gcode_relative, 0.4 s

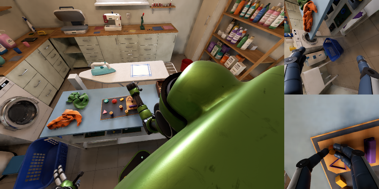R 545 -454 42, -4 -1 -100, -68 73 1, 11, tips 0 -15 146, 12 13 147, -12 12 147. L 368 251 142, 72 8 -69, -69 -7 -72, 126, tips 0 75 145, 12 -74 147, -12 -74 147. Base. Head -48 52. Camera 82 -57 856, 41 -46 -79, -74 -67 0

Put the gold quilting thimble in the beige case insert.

T1 G91 G1 X0.0 Y0.0 Z0.0 A0.0 B0.0 C0.0 S21.1
T1 M100 (thumb) 0.0 -3.8 0.4
T1 M100 (index) 0.0 6.4 0.3
T1 M100 (middle) 0.0 5.4 0.1
